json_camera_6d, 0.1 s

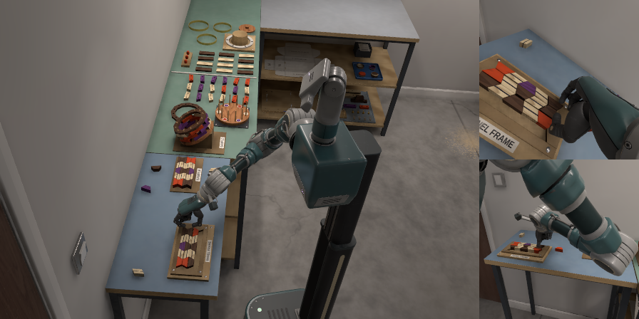R -192 254 1776, -5 84 55, -99 0 -10, 12, tips 18 28 107, 18 64 108, 7 45 64, -10 43 56, -22 41 51. Base. Camera 1433, 5 -74 -67
{"arm": {"position": [-0.192, 0.254, 1.776], "rotation": [0.084, 0.548, -0.832, -0.995, 0.000, -0.100], "gripper": 0.012, "thumb": [0.018, 0.028, 0.107], "index": [0.018, 0.064, 0.108], "middle": [0.007, 0.045, 0.064], "ring": [-0.010, 0.043, 0.056], "little": [-0.022, 0.041, 0.051]}, "base": [0.000, 0.000, 0.000]}

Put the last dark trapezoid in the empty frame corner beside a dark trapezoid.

{"arm": {"position": [-0.210, 0.225, 1.800], "rotation": [0.266, 0.573, -0.775, -0.964, 0.148, -0.221], "gripper": 0.020, "thumb": [0.017, 0.022, 0.108], "index": [0.017, 0.071, 0.107], "middle": [0.007, 0.043, 0.070], "ring": [-0.010, 0.041, 0.062], "little": [-0.022, 0.040, 0.056]}, "base": [0.000, 0.000, 0.000]}
